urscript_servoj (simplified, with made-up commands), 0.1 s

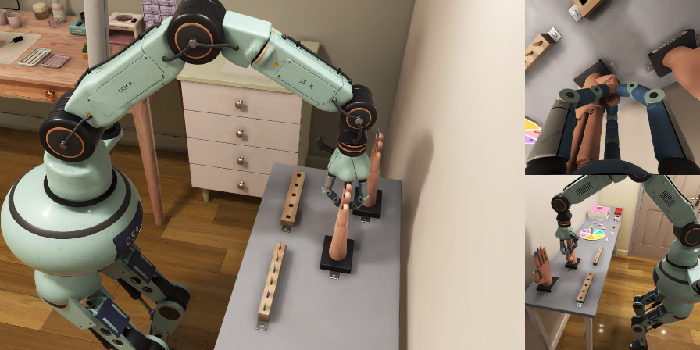R joints -10 36 78 -2 56 -16, 563 104 132, 2 0 -100, 89 46 1, 15, tips 0 -15 146, 13 7 144, -14 7 144. Torso joints 257. Base. Camera 588 -789 938, -19 74 -64, 97 25 1
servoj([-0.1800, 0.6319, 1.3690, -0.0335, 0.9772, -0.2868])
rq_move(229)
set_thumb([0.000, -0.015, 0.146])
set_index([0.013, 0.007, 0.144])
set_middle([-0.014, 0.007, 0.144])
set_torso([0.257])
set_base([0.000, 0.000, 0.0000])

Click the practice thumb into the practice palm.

servoj([-0.1782, 0.6712, 1.3595, -0.0330, 0.9566, -0.2881])
rq_move(254)
set_thumb([0.000, 0.000, 0.138])
set_index([-0.005, -0.003, 0.133])
set_middle([0.006, -0.004, 0.133])
set_torso([0.256])
set_base([0.000, 0.000, -0.0001])
